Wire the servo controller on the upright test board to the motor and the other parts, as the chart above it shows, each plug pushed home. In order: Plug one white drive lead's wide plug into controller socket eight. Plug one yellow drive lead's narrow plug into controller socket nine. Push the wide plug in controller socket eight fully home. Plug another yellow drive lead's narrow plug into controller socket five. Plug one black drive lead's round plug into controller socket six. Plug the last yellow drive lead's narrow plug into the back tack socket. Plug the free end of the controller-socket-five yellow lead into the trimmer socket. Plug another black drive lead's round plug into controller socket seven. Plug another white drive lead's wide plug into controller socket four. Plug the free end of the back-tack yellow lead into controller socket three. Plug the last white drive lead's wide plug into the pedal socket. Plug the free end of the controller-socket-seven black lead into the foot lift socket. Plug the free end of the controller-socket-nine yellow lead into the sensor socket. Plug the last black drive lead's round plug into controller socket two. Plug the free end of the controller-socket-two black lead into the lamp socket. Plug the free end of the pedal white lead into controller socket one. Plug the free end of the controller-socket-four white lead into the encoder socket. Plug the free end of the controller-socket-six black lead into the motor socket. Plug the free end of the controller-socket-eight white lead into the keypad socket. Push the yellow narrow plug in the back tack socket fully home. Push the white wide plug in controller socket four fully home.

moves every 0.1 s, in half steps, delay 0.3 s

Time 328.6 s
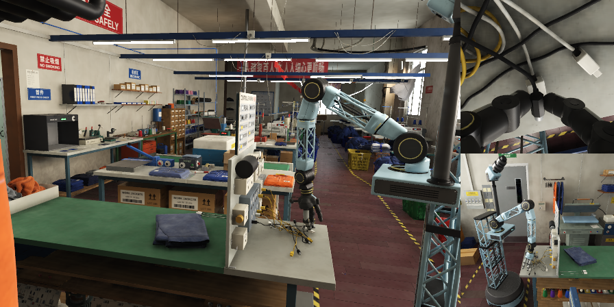C508 R616663682518598498551493586010t500482675i530596676m500515677r470598675e607480663

R502500499500478500500
R502502499500454500500
R502504499500436500500
R502506499500424500500
R501506497500420500500
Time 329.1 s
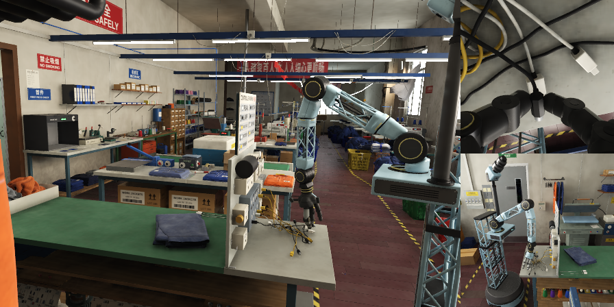C508 R616663682518598499545493589010t500482675i530594676m500515677r470595676e606480663

R501508497500426500500
R502512499500452500500
R502518499502478499500
R503516501502492499500
R500510500t500516494m500475489
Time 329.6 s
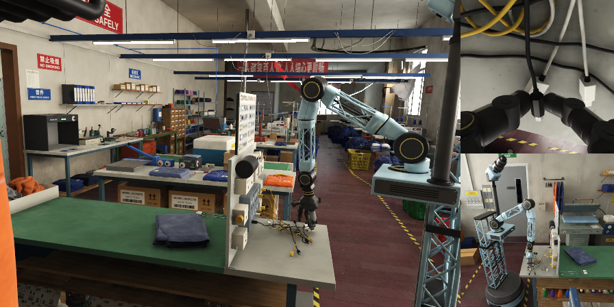C508 R617665682514598510476494597010t500482675i530594676m500515677r470595676e602482656

R500504500t500505498m500491497
R500506500500498500500t500499500m500500501
R497506499500488500500m500501500
R497506499498478501500
R498506501498482501500
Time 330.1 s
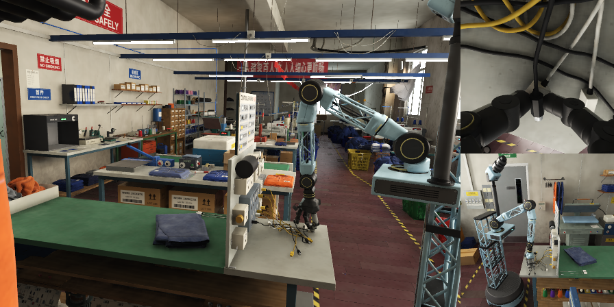C508 R617667682514598512470493595010t500482675i530594676m500515677r470595676e600485655

R500504500t500503499i500530481m500498500r500529481
Rt500511496i500525485m500486495r500524485
Rt500519492i500511494m500474489r500510493
Rt500521490i500492505m500470485r500492505
Ri500492506r500492505
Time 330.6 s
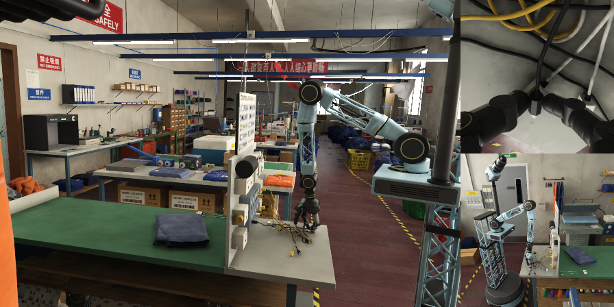C508 R617667682512598513459493591013t500479676i530602673m500515676r470602673e600485654

Ri500492505r500492505
R500502500t500520491i500492505m500471486r500492505
R500498500i500492505r500493504
R500490500i500493504r500493504
R502478499r500493504
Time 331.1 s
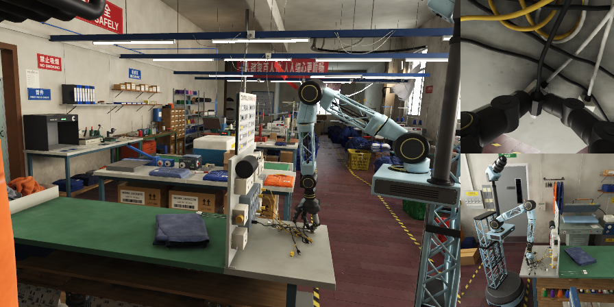C508 R616667682512598513459493591009t500482675i530607670m500514676r470607670e600485654

R502468499m500470485r500493503
R500478500i500498501
R498492501
hold
R500500500
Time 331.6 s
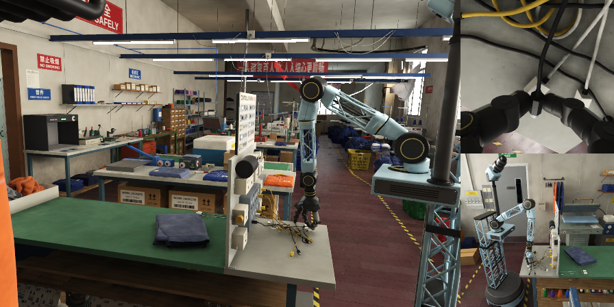C508 R616662682512598513459493591009t500482675i530599675m500514676r470596676e602480654

hold
hold
hold
R500490500
R500478500
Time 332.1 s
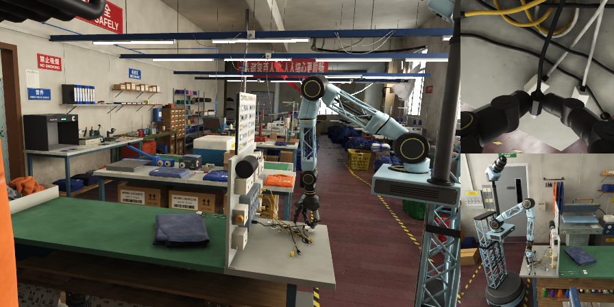C508 R616662682512598512459493591009t500482675i530598675m500514676r470594676e603480654

R500460500
R502446499
R502436499
R499434498500496500500
R492442491501484497500
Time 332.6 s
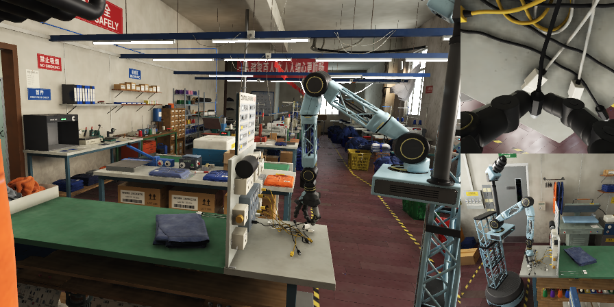C508 R616654682512598513459493591009t500482675i530598675m500514676r470594676e607472652

R486456482500470496500
R474474470502450495500
R468486462504434494500
R465494454506426493500
R462496453506422493500
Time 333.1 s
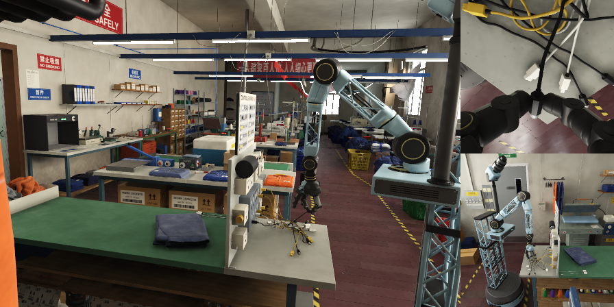C508 R613641678510598516440494579009t500482675i530598675m500514676r470594676e613460641

R465496454506424493500
R468496457507428495500
R464496457507426497500
R457496458508424499500
R449496459509422500500e488522394
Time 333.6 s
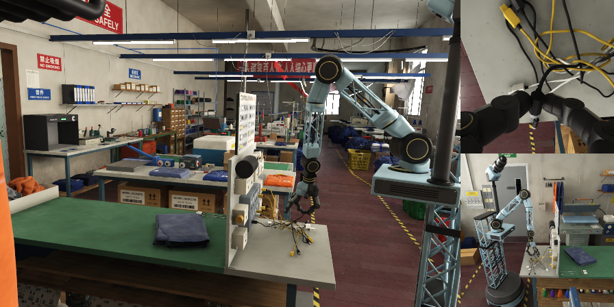C508 R604640666501597525402496522009t500482675i530598675m500514676r470594676e607461616

R437496462509422500500e491524404
R428498466510422502500e493528414
R420498467508422503500e494530426
R418496468508422503500e492530438
R417494471507422506500
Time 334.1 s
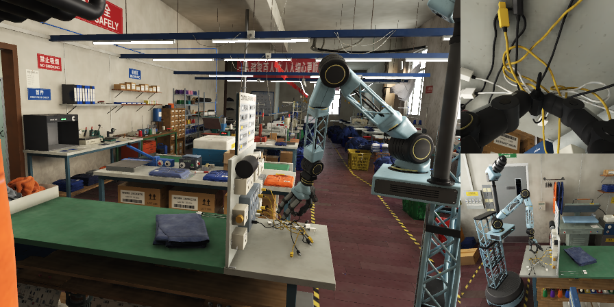C508 R588639656482595526413498451009t500482675i530598675m500514676r470594676e605467591

R418496473505422507500
R416496473504424509500
R419496481503434507500t500519492i500498500m500470484
R421494489502448505500e484518509
R431500497500468504500i500498501e484518514
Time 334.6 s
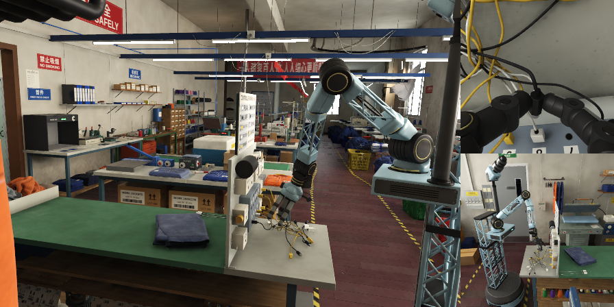C508 R565638647464593511469499405009t500482675i530598675m500514676r470594676e602474581

R445510504499486503500e483522516
R459520507e481526512
R472526506e479530507
R485524505e484526503
R491516504501500502500e489518500
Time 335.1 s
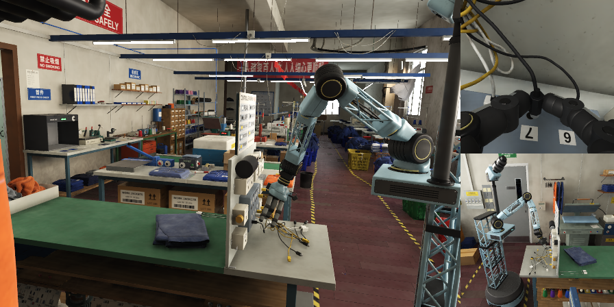C508 R549639646460592502495500400009t500481675i530596676m500514676r470594676e598479585

hold
hold
hold
hold
R500500500
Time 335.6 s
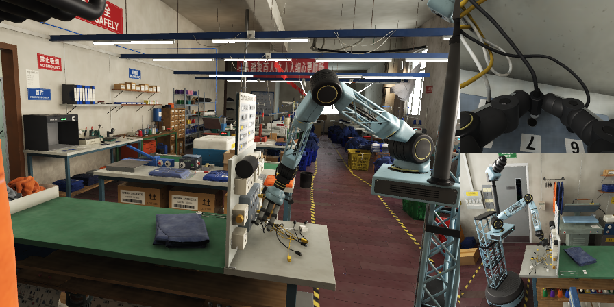C508 R546643647460591502495500400009t500481675i530595676m500514676r470594676e595483585

R497500499
R494500501500502500500
R492498501
R490498502499502498500
R489498500499502498500
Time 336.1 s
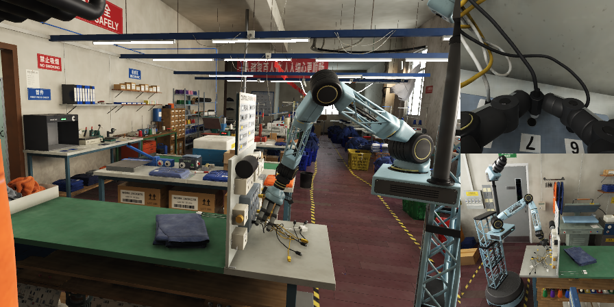C508 R546643647460591502495500400009t500481675i530595676m500514676r470594676e595483585

R489500500
R490500502500502500500
R490500502
R493498503
R493498503
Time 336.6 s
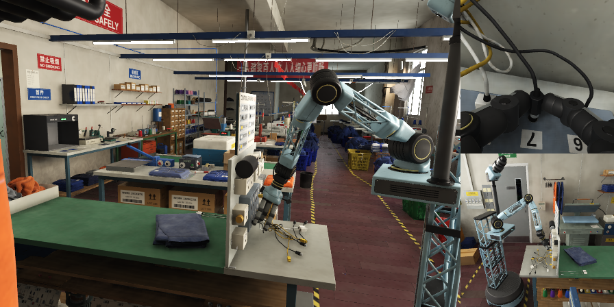C508 R543643647460592503493500400009t500481675i530595676m500514676r470594676e595483587

R492500501
R492500501
R492500501
R492500501
R490500502
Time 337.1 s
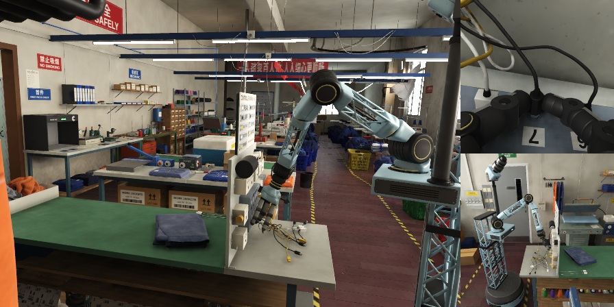C508 R541643648460592503493500400009t500481675i530595676m500514676r470594676e595483588

R500500500
hold
hold
hold
hold
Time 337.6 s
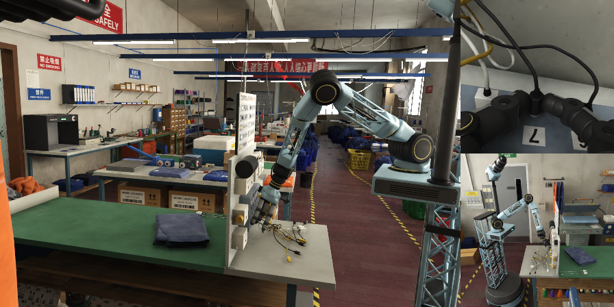C508 R541643648460592503493500400009t500481675i530595676m500514676r470595676e595483588

hold
R497498499500498500500
R497498499500494500500
R496500500500492500500
R493500499500492500500
R491500500500492500500
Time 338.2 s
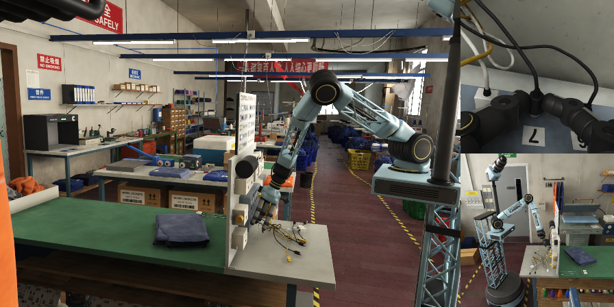C508 R541643648460592502495500400009t500481675i530595676m500514676r470595676e595483588

hold
R488500499
hold
R500500500500500500500
R499500498
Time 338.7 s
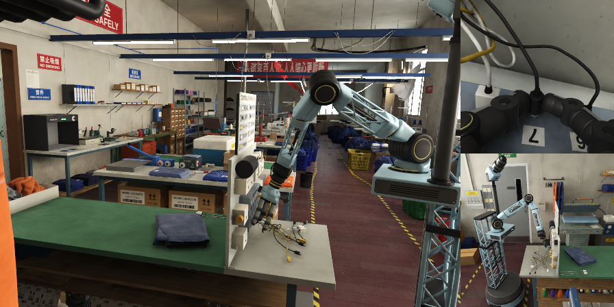C508 R541643648461592500500500400009t500481675i530595676m500514676r470595676e594483589

hold
hold
hold
hold
R496500495
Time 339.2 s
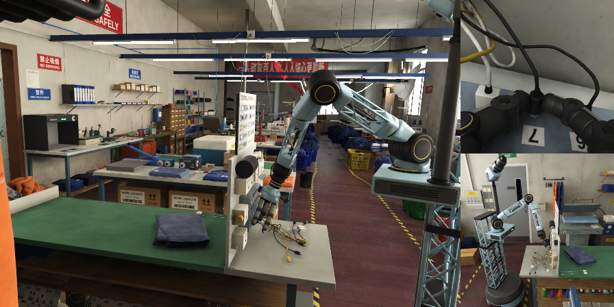C508 R541643648461592501500500400009t500481675i530595676m500514676r470595676e594483589

R493498494
R492498491
R489496490
R486496489
hold
R492498491
hold
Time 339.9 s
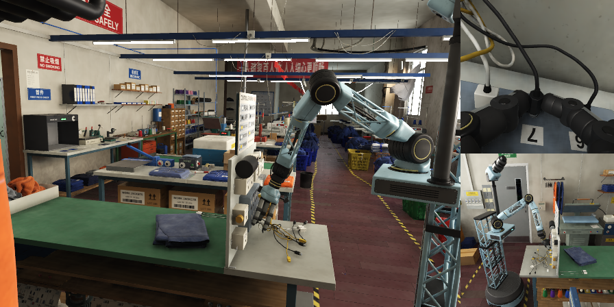C508 R541643648461592501499501400009t500480675i530595676m500513676r470595676e595482589

hold
R487500490
R484500489
R483500492t500522490i500499500m500473486r500500501
hold
R488500492
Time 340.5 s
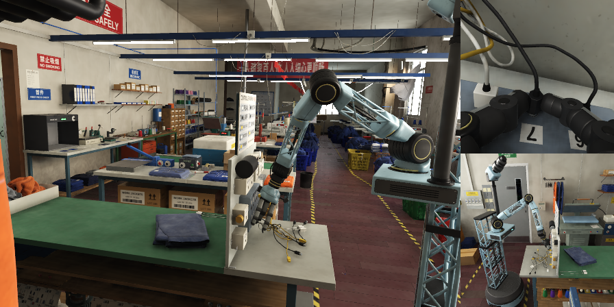C508 R540643648461592501499501400009t500480675i530595676m500512676r470595676e595482589

R490498493
hold
hold
R492500492
R494500492t500517493m500479490
R496500491t500506498m500492497
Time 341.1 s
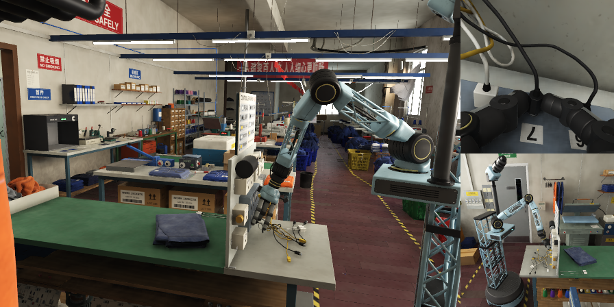C508 R540643648461592501499501400009t500480675i530594676m500513676r470595677e595482589

Rt500499500m500500501
R495500493498498501500m500501500
R495500493
Rt500501499m500501499
Rt500499499m500503500
Rt500498499m500504500
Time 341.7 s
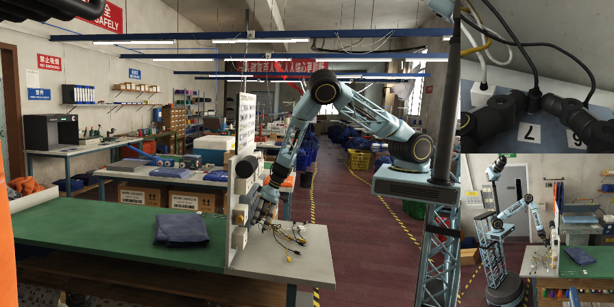C508 R540643647461592500499500400014t500477676i530594676m500514676r470595677e595482589

hold
hold
R500500500
R509500500499504498500
R520500500499510494500
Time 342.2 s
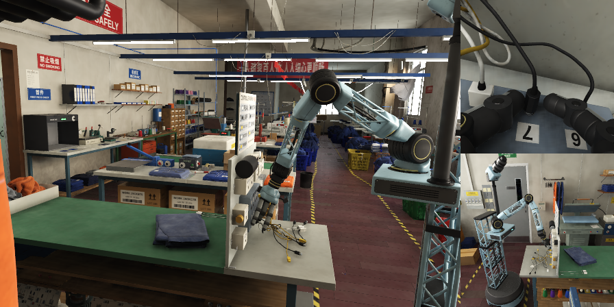C508 R540643646461592500500500400020t500474675i530594676m500517676r470595677e595482589

R525502498500518489500t500501500
R522502499499522487500i500510495m500503501r500510495
R512500501498514490500i500517491m500504501r500517491
Rt500500501i500517490m500504502r500521487
Ri500516489m500503501r500518487
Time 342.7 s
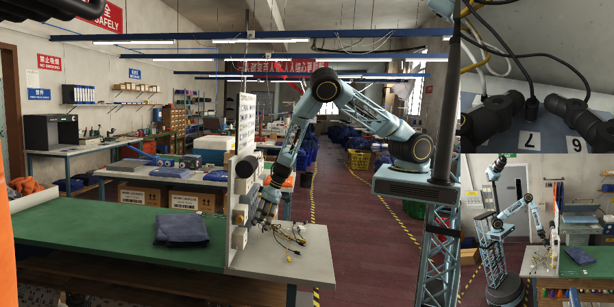C508 R544643646467594504488500401020t500475675i530597675m500518676r470597676e596479591

Ri500514489m500502501r500512491
Ri500511492r500508493
R503500503m500501500
R503500503t500502500i500503498m500499500r500502498
Rt500505500i500501499m500495500
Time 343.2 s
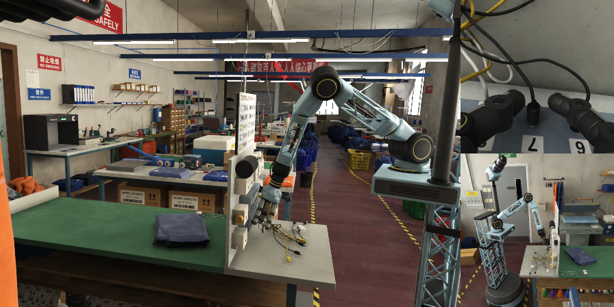C508 R545643647469595504486499401025t500474676i530620661m500522678r470622660e597478592

R501500502t500505500
Rt500505500m500495500
Rt500505500m500495500
Rt500505500m500495500
Rt500505500m500495500
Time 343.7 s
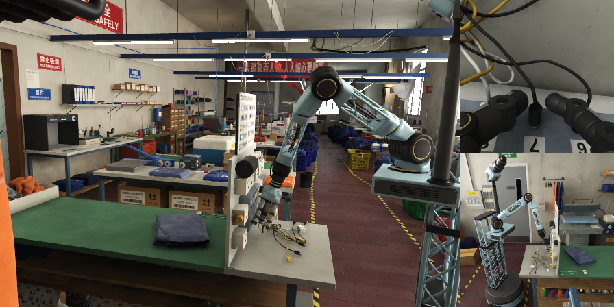C508 R545643647469595504486499401017t500479676i530623659m500518678r470622659e597478593

Rt500505500m500495500
Rt500500499m500495500
Rt500503498m500495498r500502498
Rt500509496i500499500m500487494r500499501
Rt500516494i500495504m500478489r500495504
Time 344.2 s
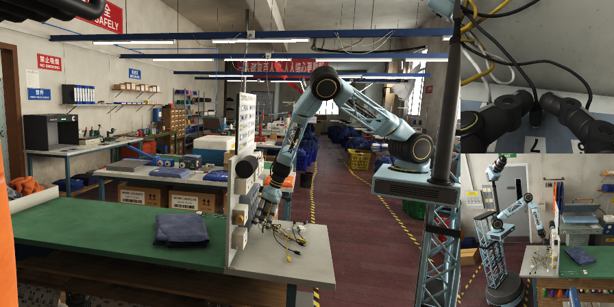C508 R545643647469595504486499401005t500484676i530622659m500512678r470622659e597478593

Ri500492506m500480490r500492506
R497498497t500510496i500493505m500486493r500491507
R493498494t500511496i500496503m500484493r500492506
R489496496t500513495m500481491r500492505
R483496496t500516493i500501499m500478488
